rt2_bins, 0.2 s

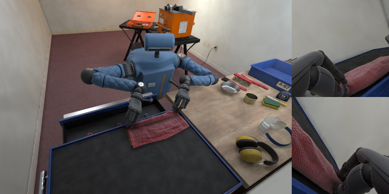R 597 -392 146, 37 -59 -72, 79 -21 57, 3, tips 14 30 125, 24 50 125, 6 49 126, -14 43 56. L 597 -117 146, 36 -59 -72, -78 23 -58, 2, tips 18 -33 125, 24 -51 125, 6 -51 125, -14 -43 56. Camera 1043 -533 715, -69 34 -64, 42 91 3

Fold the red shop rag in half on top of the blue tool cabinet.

0 127 128 128 128 132 128 255 128 125 128 128 131 129 128 131 128 128 128 128 127 128 128 128 130 128 255 128 131 129 128 124 130 128 125 129 128 128 128
